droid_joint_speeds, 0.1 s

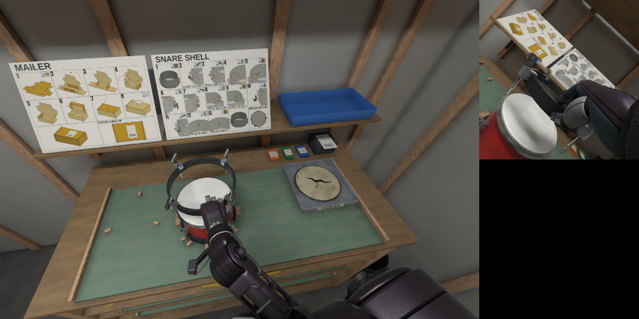R joints -10 9 -31 128 -40 -55 38, 429 -53 257, 57 -4 -82, 82 -1 58, 9, tips 13 34 103, 18 51 105, 2 59 105, -10 53 102, -23 56 92. Torso joints 909. Base. Head -22 46. Camera 125 -31 782, 64 -26 -72, -37 -93 0

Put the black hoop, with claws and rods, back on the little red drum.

[0.02, 0.04, -0.08, -0.09, -0.10, 0.01, 0.15, 1.00, 0.000, 0.000, 0.000, 0.000, 0.000, 0.000, 0.000, 0.000, 0.000, 0.000, 0.000, 0.000, 0.000, 0.000, 0.000, -0.001, 0.000, 0.000, 0.00, 0.00, 0.00]
